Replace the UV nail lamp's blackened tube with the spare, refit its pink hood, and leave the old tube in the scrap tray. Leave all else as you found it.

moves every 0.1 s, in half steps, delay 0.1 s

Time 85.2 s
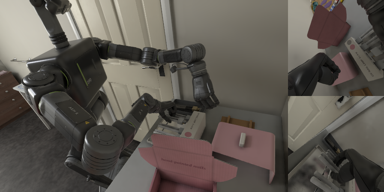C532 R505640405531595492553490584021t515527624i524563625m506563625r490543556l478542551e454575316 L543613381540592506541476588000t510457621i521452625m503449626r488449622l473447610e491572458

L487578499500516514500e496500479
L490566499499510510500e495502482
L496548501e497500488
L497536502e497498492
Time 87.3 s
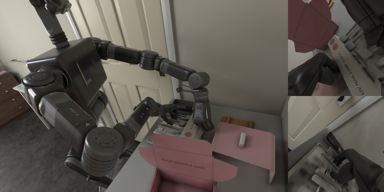C532 R506644404531595493552489585020t515528624i524563625m506563625r490543556l478542551e454577316 L540640381533594503549480585000t510457621i521452625m503449626r488449622l473447610e489574454

hold
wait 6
L501498504
hold
hold
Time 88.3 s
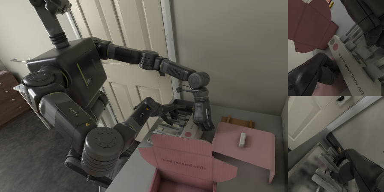C532 R506644404531595493552489585020t515528624i524563625m506563625r490543556l478542551e454577316 L541640381533594503549480585000t510457621i521452625m503449626r488449622l473447610e489574454

Rt500516496
hold
hold
R499500503500498500500
R498500501498496501500
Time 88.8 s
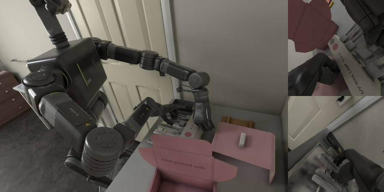C532 R506644404531595493552489585021t515527625i524563625m506563625r490543556l478542551e454577316 L541640381533594503549480585000t510457621i521452625m503449626r488449622l473447610e489574454

R500500500
R502498499
R506498498
R509496496
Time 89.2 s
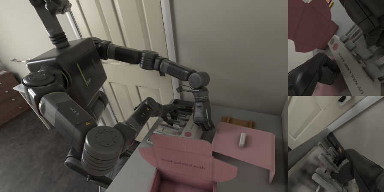C532 R506644404531595493550490586021t515527625i524563625m506563625r490543556l478542551e454576316 L541640381533594503549480585000t510457621i521452625m503449626r488449622l473447610e489574454

R511496495
R508498494
R505498497
hold
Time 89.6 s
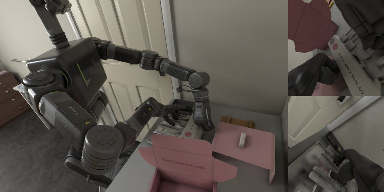C532 R508644403531595493550490586021t515527625i524563625m506563625r490543556l478542551e455575316 L541640381533594503549480585000t510457621i521452625m503449626r488449622l473447610e489574454

hold
hold
R500498500t502527490i498489496m499486493 L496496505
R505498497t504537484i498484494m499481490 L494496506
R510498493t504538483i498483493 L493498507
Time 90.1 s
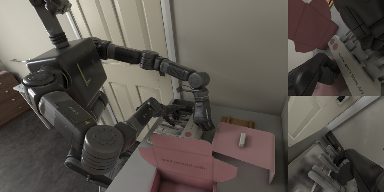C532 R509644402531595493550490586020t515527624i524563625m506563625r490543556l478542551e455575316 L541640381533594503549480585000t510457621i521452625m503449626r488449622l473447610e489574455

R514498493i498482493m499479489 L490498507
R518498491 L488498508
R520498487t501537483e507484500 L487498509
R522498486 L485500510
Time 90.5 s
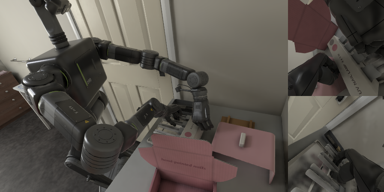C532 R510644402530595494550490586019t518528624i526562625m510562625r490543556l478542551e455574316 L540639382533594503549480585000t510457621i521451625m503449626r488449622l473447610e490574457

R523498485 L484502508
R521498484t500538482m494481491 L484502508
hold
R511498491 L489502505
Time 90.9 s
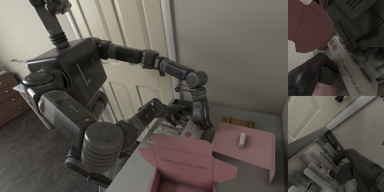C532 R511644401529595495550489586018t520529624i526562625m510562624r490543556l478542551e456572316 L539639382534594503548480585000t510457621i520451625m503449626r488449622l473447610e490574459

R505496497 L494502502
R498496501 L501502497e497490478
R495496503 L507500496e497486473
R492496506 L507500496
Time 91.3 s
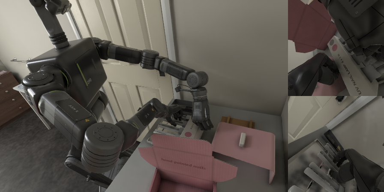C532 R511644401530595494550490586018t520529624i525563625m504562625r490543556l478542551e455573316 L540640382532595503549480585000t510457621i521452625m503449626r488449622l473447610e490574457

R490496507 L505498497
hold
Rt503537483m502480491
hold
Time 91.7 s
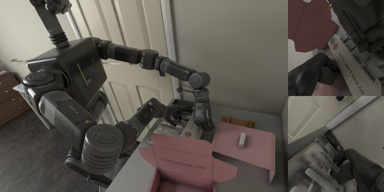C532 R510644401531595493550490586018t518529624i525562625m503562625r490543556l478542551e455574316 L541640381532595504549480585000t510457621i521452625m503449626r488449622l473447610e490572454

hold
hold
R493496507t500520493i498491497m500489495 L499476503
R496496505t499500500i499500500m499500500 L502452503
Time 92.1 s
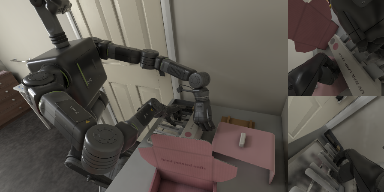C532 R511644401531595493551490586018t519529624i525563625m506563625r490543556l478542551e455574316 L541640381532595503549480585000t510457621i521452625m503449626r488449622l473447610e490572454

Rt500499500i500501500m499501500 L508426509502500499500
R495494503t500499500i500502500m500502500 L513418520506502498500
Rt500499500i500502500m500502500 L528424546517502493500
R497488502t500499500i500502500m500502500 L541436573528502488500
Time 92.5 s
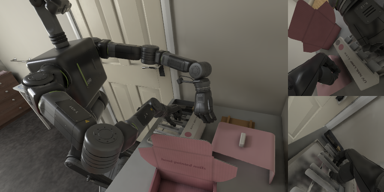C532 R510644401531595493550490586024t519526624i525565625m506565626r490543556l478542551e455573316 L543627383533594506550477584000t510457621i521452625m503449626r488449622l473447610e492567457

R499468503t498496500i499505500m500504500r500498503l501498502 L552448593536504486500e511444512
R499442503t497497500i499505500r500497504l500499503 L554452599538504485500
R500416500t497498500i499502500m501503500r500498506l501498506 L555454598538504485500
R504406495500502500500t498500500l500500504 L553456597538502485500
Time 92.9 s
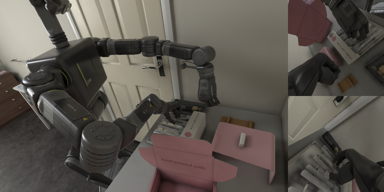C532 R510637401531595493550490586031t517523625i524570625m506569626r490541559l478541553e456570315 L553617400542587525548455575000t510457621i521452625m503449626r488449622l473447610e495557459

R519414478502510503500t499501500r500500502l500500502e501434480 L549460588533502485500
R534436458506520508500t499501500r500500502l500500502 L541464576530502487500
R552462437508530512500r500500502 L534470562525502491500
R560482424510536515500 L525476548519502492500
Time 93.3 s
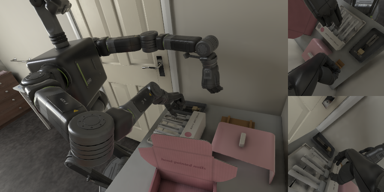C532 R514623396527596493558489581031t515524625i524569625m506570626r490540563l478540557e456559312 L563610417550576542545436563000t510457621i521452625m503449626r488449622l473447610e495552460

R566492418508538516500r500500502l500500501 L513486530511502495500
R567494417508540516500r500500502
R567494417509538513500 L498498504
R571494415509538513500l501499501
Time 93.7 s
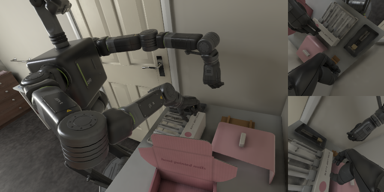C532 R526622381515599494577492564031t515524625i524569625m506570626r490540565l478540559e454556309 L566608421553572546544431558000t510457621i521452625m503449626r488449622l473447610e495550460

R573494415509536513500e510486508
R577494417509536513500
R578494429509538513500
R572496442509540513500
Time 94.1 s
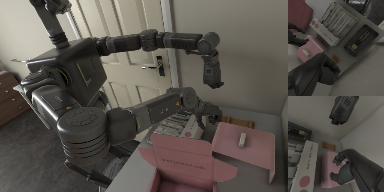C532 R540621365505600498590496543031t515524625i524569625m506570626r490540566l479539559e454554309 L566608421553572546544431558000t510457621i521452625m503449626r488449622l473447610e495550460

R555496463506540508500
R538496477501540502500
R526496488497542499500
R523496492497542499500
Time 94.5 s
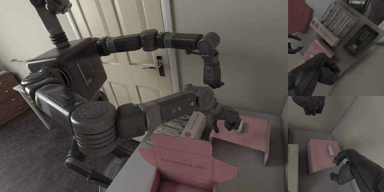C532 R550621357500600501598500519031t515524625i524569625m506570626r490540566l479539559e459554314 L566608421552572546544431558000t510457621i521452625m503449626r488449622l473447610e495550460

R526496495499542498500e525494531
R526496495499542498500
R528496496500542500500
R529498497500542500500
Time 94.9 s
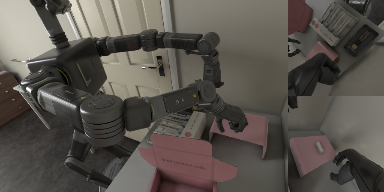C532 R555620356500600500600500491031t515524625i524569625m506570626r490540566l479539559e463553319 L566608421553572546544431558000t510457621i521452625m503449626r488449622l473447610e495550460

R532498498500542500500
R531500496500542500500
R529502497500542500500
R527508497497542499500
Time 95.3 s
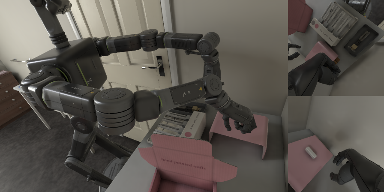C532 R562621355500600501593501464031t515524625i524569625m506570626r490540566l479539559e468554327 L566608421553572546544431558000t510457621i521452625m503449626r488449622l473447610e495550460

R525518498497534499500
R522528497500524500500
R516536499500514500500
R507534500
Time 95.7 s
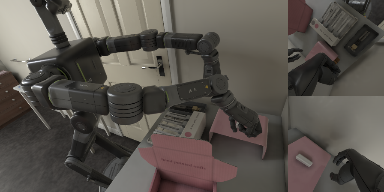C532 R567625354500600501584501446031t515524625i524569625m506570626r490540566l479539559e473558338 L566608422552572546544431558000t510457621i521452625m503449626r488449622l473447610e495550460

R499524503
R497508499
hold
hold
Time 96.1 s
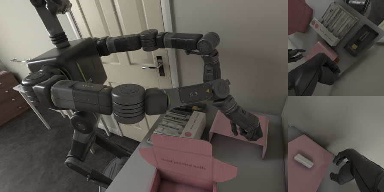C532 R568629354500600500583500445031t515524625i524569625m506570626r490540566l479539559e474561342 L566608422553572546544431558000t510457621i521452625m503449626r488449622l473447610e495550460

R497498502
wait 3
R497496507 L496470498498496497500
R498496511 L496438491494490494500
R502494521501500497500e506494516 L497406485491486489500e500448507
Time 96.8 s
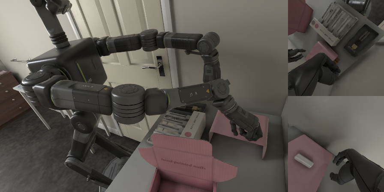C532 R568629354500600500583500445031t515524625i524569625m506570626r490540566l479539559e474561342 L566607421552572546543431558000t510457621i521452625m503449626r488449622l473447610e495549461

R504492524499500496500 L495398482489484488500
R508490531501500494500 L494388480488482486500
R511490538501500494500 L493386478488480486500
R514490546503502493500 L496382479488480486500
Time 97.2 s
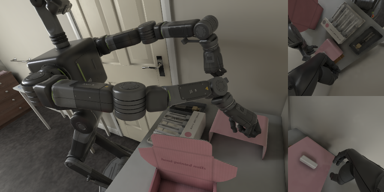C532 R569629358502600500583499445031t515524625i524569625m506570626r490540566l479539559e475560344 L566589418553571547532432566000t510457621i521452625m503449626r488449622l473447610e496539463

R515490552500502493500 L496384479488480486500
R516488557502502492500 L496382479487482487500
R515490559502500492500 L494382477488482486500
R515492555502500492500 L494390480489482488500e475444462
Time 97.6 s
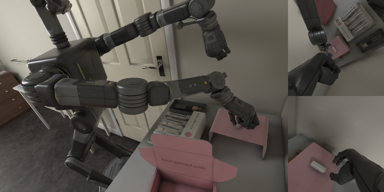C532 R572627367506600501583496444031t515524625i524569625m506570626r490540566l479539559e476561352 L565567414553570548517436575000t510457621i521452625m503449626r488449622l473447610e493529461

R513496549500500493500 L494400480491484489500
R508508533 L496414486492486491500
R502518521 L495430489493490493500
R498516508 L496456493496494493500
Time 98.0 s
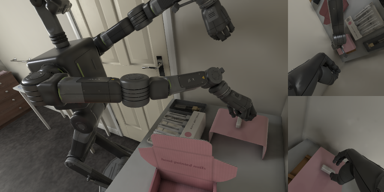C532 R576627377510599502582493444031t515524625i524569625m506570626r490540566l479539559e477562362 L565548410553570549504440580000t510457621i521452625m503449626r488449622l473447610e489520454

hold
hold
hold
hold
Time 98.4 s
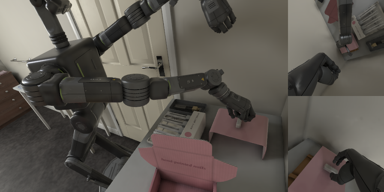C532 R576629378510599502582492444031t515524625i524569625m506570626r490540566l479539559e477564364 L565543409553569549501442581000t510457621i521452625m503449626r488449622l473447610e487517451

hold
R496496498
hold
R496496498
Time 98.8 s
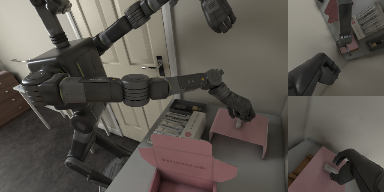C532 R576629377510599502582492444031t515524625i524569625m506570626r490540566l479539559e477564364 L565543409553569549501442581000t510457621i521452625m503449626r488449622l473447610e487517451

R497496499
hold
hold
R496510501t500503500i500497500m500497500
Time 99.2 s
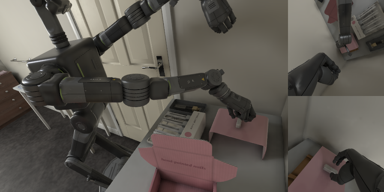C532 R576629377510599502582492444031t515524625i524569625m506570626r490540566l479539559e477564364 L565543409553569549501442581000t510457621i521452625m503449626r488449622l473447610e487517451

R496522501t500506500i500495500m500494500
R496530501
R496524501t500505500i500495500m500494500
R496516501t500505500i500495500m500494500
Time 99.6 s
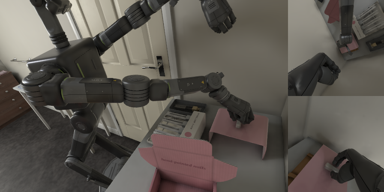C532 R576633377510599502582492444020t515529625i524565625m506564626r490540566l479539559e477566367 L565543409553569549501442581000t510457621i521452625m503449626r488449622l473447610e487517451

R496508501i500495500m500494500
Rt500505500i500495500m500499500
Rt499500500i500495500
R496498501t500505498i499498499m500496498
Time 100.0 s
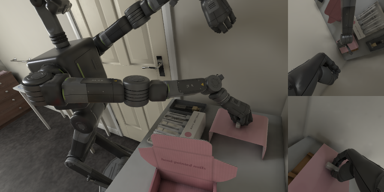C532 R576635377510599502582492444013t515532625i524560626m506561626r490540566l479539559e476568369 L565543409553569549501442581000t510457621i521452625m503449626r488449622l473447610e487517451

Rt501512496i498496498m499492497r500500498l500500498
Rt502519494i498493497m499490496r500500497 L496500501
R496494501l501500497
R496480501r500500497
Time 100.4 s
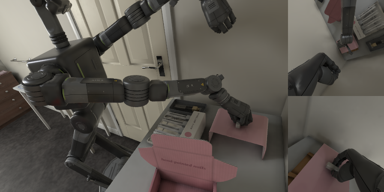C532 R576635377510599502582492444011t515533624i523559625m506559625r490540564l479539558e476568370 L565543409553569549501442581000t510457621i521452625m503449626r488449622l473447610e487517451

R496462501i499492497r500500497l501501497
R497436499
R494418499t501517494r500500497l500500498
R494398499l500500498
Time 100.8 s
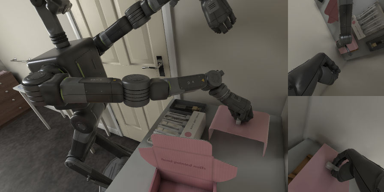C532 R576629377510599502582492444011t515533624i524559625m506559625r490540561l479540555e477565365 L565543409553569549501442581000t510457621i521452625m503449626r488449622l473447610e487517452

R490388499r500501497l500500498
R473394503502492499500
R447414504500482500500
R417444502500472500500r499501498l500501499
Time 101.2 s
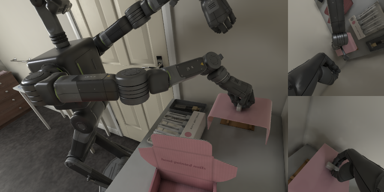C532 R573610378511599502584492446011t515533624i524559625m506559625r490541558l479540553e478555354 L565543409553569549501442581000t510457621i521452625m503449626r488449622l473447610e487517452

R396468502500464500500e457474375
R382486506501458502500e449482380
R379492513501454502500e446486394
R388494519501454502500r500501499l500501499e450492413
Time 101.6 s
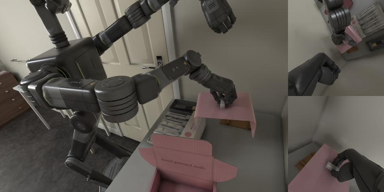C532 R555604378511599504594491467011t515533624i524559625m506559625r490542556l478541552e471549332 L565543408553569549501442581000t510457621i521452625m503449626r488449622l473447610e487517452

R400496523501454502500e454496430
R417496524501456502500e463496448 Le498500489
R432498524499454503500
R439500524498454501500
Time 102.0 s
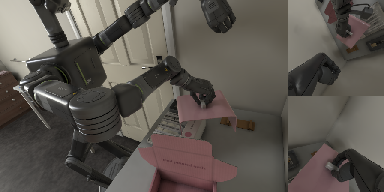C532 R537603382509599508599491495011t515533624i524559625m506559625r490543556l478542551e462547317 L565543409553569549501442581000t510457621i521452625m503449626r488449622l473447610e487517452

R443494523500454500500
R443494526500456500500
R441496527501456502500
R441496530501456502500
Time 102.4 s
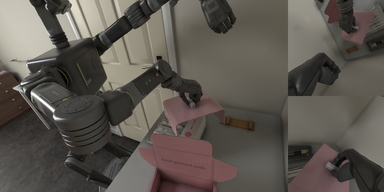C532 R526603386506599509597492524011t515533624i524559625m506559625r490543556l478542551e456547311 L565543408553569549501442581000t510457621i521452625m503449626r488449622l473447610e487517452

R443496530500456500500e486490486
R444496532500456500500e487488487 Le500502493
R446496531500456500500e488492489
R445494529501456502500e489494491
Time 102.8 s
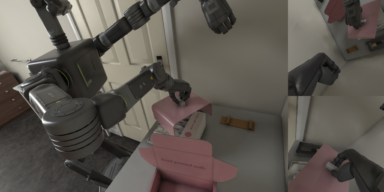C532 R516603392503599510586492551011t515533624i524559625m506559625r490543556l478542551e453546308 L565543409553569549501442581000t510457621i521452625m503449626r488449622l473447610e487518451

R446498531500456500500e493496493
R448502530500456500500e498496497
R449500529500456500500 Le498504489
R458514523500464500500
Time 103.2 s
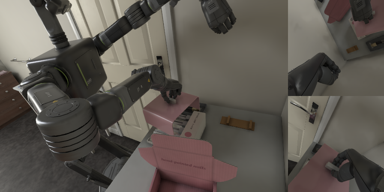C532 R506603397500599511568492573011t515533624i524559625m506559625r490543556l478542551e452545306 L565543409553569549501442581000t510457621i521452625m503449626r488449622l473447610e487517451

R467530519500474500500
R481548511500486500500
R492546506
R497532502
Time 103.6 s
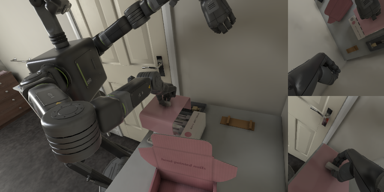C532 R500610400498599511556492583011t515533624i524559625m506559626r490543556l478542551e452547307 L565543409553569549501442581000t510457621i521452625m503449626r488449622l473447610e487517452

hold
hold
hold
hold
